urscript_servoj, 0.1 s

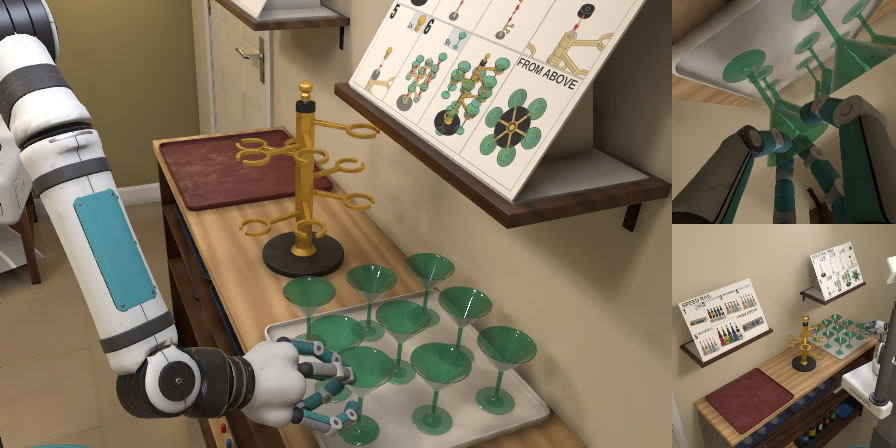R joints 58 61 84 84 63 -141, 585 -426 994, 85 31 -43, 40 15 90, 6, tips 0 -2 143, 35 -11 146, 10 12 151, -8 12 150, -35 -11 147. Torso joints 808. Base. Camera 417 -1045 1587, 21 85 -49, 97 -23 4
servoj([1.0178, 1.0629, 1.4707, 1.4693, 1.0977, -2.4649])
rq_move(246)
set_thumb([0.000, -0.002, 0.143])
set_index([0.035, -0.011, 0.146])
set_middle([0.010, 0.012, 0.151])
set_ring([-0.008, 0.012, 0.150])
set_little([-0.035, -0.011, 0.147])
set_torso([0.808])
set_base([0.000, 0.000, 0.0000])

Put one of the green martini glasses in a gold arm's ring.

servoj([1.0159, 1.0581, 1.4528, 1.4444, 1.1161, -2.4492])
rq_move(255)
set_thumb([0.000, 0.004, 0.138])
set_index([0.035, -0.012, 0.146])
set_middle([0.010, 0.007, 0.149])
set_ring([-0.007, 0.008, 0.148])
set_little([-0.035, -0.012, 0.147])
set_base([0.000, 0.000, -0.0003])
